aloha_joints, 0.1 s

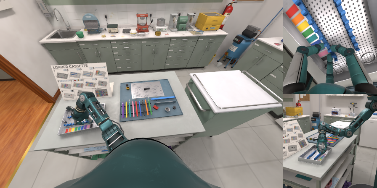R joints -44 35 78 49 -102 105, 372 415 31, -3 15 -99, 68 -72 -13, 23, tips 0 -25 153, 9 5 153, -21 12 154. Torso joints 664. Base. Camera 106 2 694, 63 2 -78, 3 -100 0
[-0.760, 0.613, 1.360, 0.853, -1.779, 1.825, 0.16, 0.000, -0.025, 0.153, 0.009, 0.005, 0.153, -0.021, 0.012, 0.154, 0.664, 0.000, 0.000, 0.000]

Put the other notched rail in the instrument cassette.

[-0.766, 0.624, 1.330, 0.841, -1.778, 1.816, 0.05, 0.000, -0.024, 0.152, 0.002, 0.001, 0.148, -0.020, 0.012, 0.154, 0.664, 0.000, 0.000, 0.000]
